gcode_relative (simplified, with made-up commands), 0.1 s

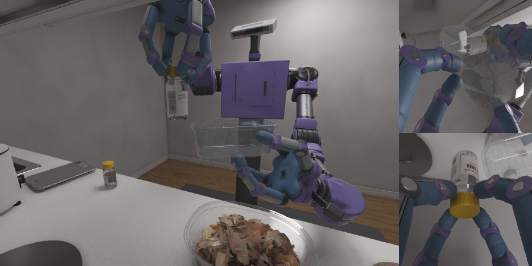R 803 -137 407, 38 2 -93, 62 74 26, 35, tips 0 -29 179, 28 0 179, 0 26 179, -28 0 179. L 788 -3 245, 31 -81 50, 53 58 61, 67, tips 0 67 179, 19 0 173, 0 -20 174, -62 -3 179. Camera 1155 16 380, -93 -28 -25, -29 96 -1

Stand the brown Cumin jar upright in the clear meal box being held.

T1 G91 G1 X1.5 Y16.8 Z1.9 A0.4 B0.0 C1.6 S20.3
T2 G91 G1 X0.0 Y0.0 Z0.0 A0.0 B0.0 C0.0 S51.7
